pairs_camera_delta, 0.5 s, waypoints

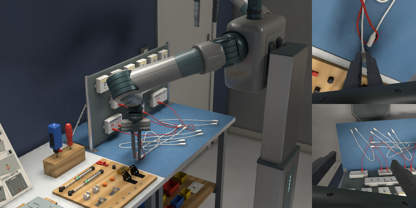R 243 -399 2110, 0 92 39, -71 27 -65, 128. L -87 234 1981, 3 98 18, 100 -4 7, 11. Base. Camera 1909, -1 -92 -38

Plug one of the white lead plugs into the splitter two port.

R: position x=+0 y=+0 z=+0 rotation rx=+0.0 ry=+0.0 rz=+0.1 | L: position x=+11 y=-78 z=+10 rotation rx=-0.2 ry=-32.5 rz=-13.3 grip=-11 | base forward=+0 left=+0 turn_left=+0.0
